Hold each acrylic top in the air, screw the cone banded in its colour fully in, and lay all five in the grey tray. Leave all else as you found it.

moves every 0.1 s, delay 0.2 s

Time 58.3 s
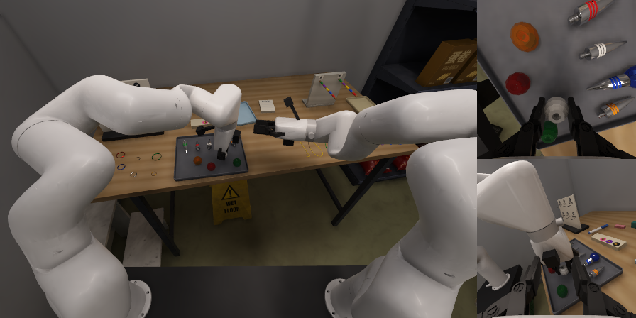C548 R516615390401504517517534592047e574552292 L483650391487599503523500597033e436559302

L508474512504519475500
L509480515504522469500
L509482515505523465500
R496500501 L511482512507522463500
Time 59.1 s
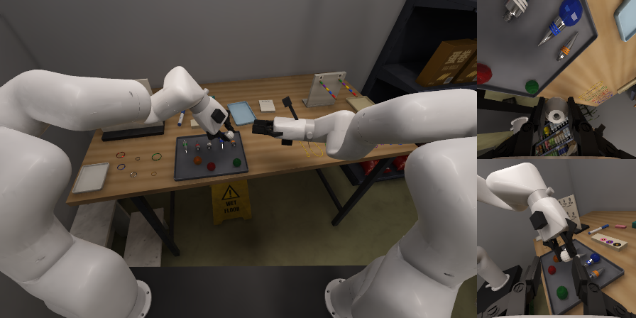C548 R514615391401504517517534593047e573552292 L490629398558581506551459576033e424553295

R490500501 L510481498514513460500
R491501502 L509481495515512461500
R492501502 L509481493517511462500
R491501502 L507483491518509467500
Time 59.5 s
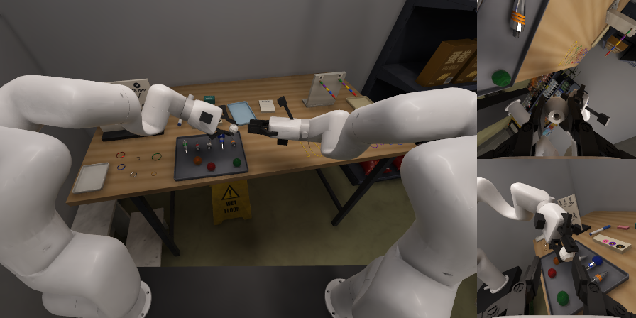C548 R510615391401504516517534593047e572553293 L494622398590543501534425557033e421555300

R490501501 L505486490517506473500
R492500500 L503491492511503483500
hold
hold
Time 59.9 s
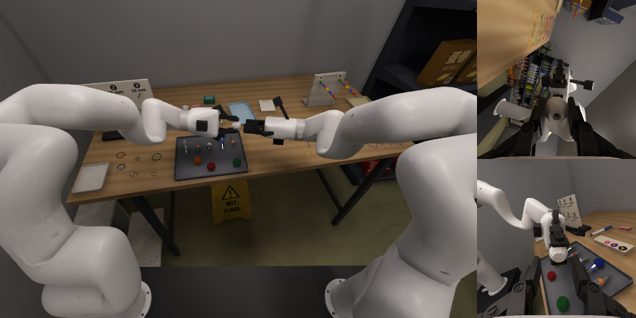C548 R507615392401504517517534593047e571553294 L496616395600508497508408538033e418558306

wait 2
L500500500
R499500501
R494500501
R488500502
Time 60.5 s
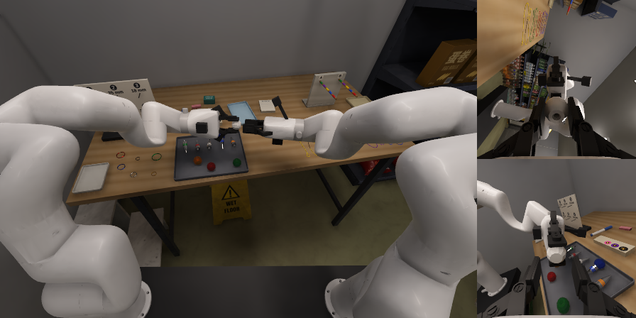C548 R507615392401504517517534592047e570553293 L496615394600501496503406534033e417558307

R482500502
R482501502
R486501502
R490501501
